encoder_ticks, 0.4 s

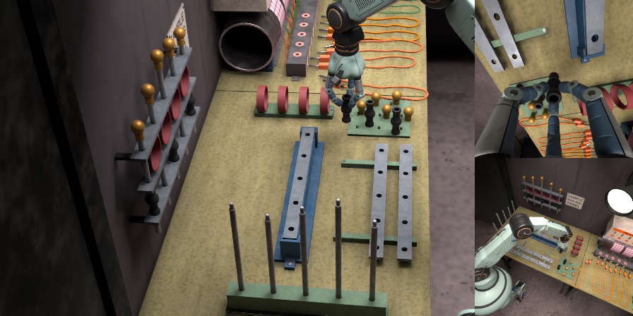R joints 42 41 84 6 49 -2, 420 -386 138, 0 0 -100, 73 -69 0, 19, tips 0 -17 146, 15 9 147, -16 9 146. Torso joints 289. Base. Camera 322 1302 1319, 18 -76 -63, -98 -17 -8
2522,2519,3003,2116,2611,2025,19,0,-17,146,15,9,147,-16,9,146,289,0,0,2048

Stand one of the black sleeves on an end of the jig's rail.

2419,2450,3112,2108,2565,2017,4,0,-9,143,3,2,141,-4,3,141,289,0,0,2048
